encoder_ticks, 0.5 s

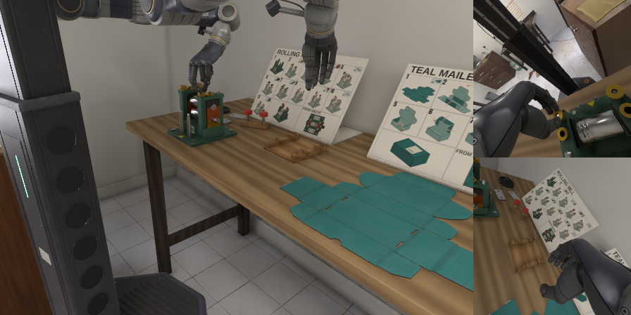R joints 106 99 -91 115 107 -49 -16, 375 -374 246, 0 0 -100, 94 35 0, 44, tips 15 17 124, 22 76 126, 4 76 126, -13 76 121, -27 78 109. L joints 3 85 -92 67 119 -105 -119, 379 -9 181, 0 -1 -100, 99 -10 0, 9, tips 17 -36 123, 23 -60 124, 6 -61 125, -10 -43 57, -22 -41 51. Torso joints 594. Base. Camera -405 -717 411, 74 54 -41, 59 -81 0
3255,3170,1012,3355,3263,1487,1867,44,15,17,124,22,76,126,4,76,126,-13,76,121,-27,78,109,2082,3015,996,2812,3398,858,697,9,17,-36,123,23,-60,124,6,-61,125,-10,-43,57,-22,-41,51,594,0,0,2048

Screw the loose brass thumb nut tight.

3256,3173,1017,3356,3266,1485,1868,44,15,17,124,21,77,126,4,76,126,-13,76,121,-27,78,109,2138,3006,1016,2857,3409,918,825,32,15,-23,124,23,-69,125,7,-70,125,-10,-41,63,-21,-40,57,594,0,0,2048
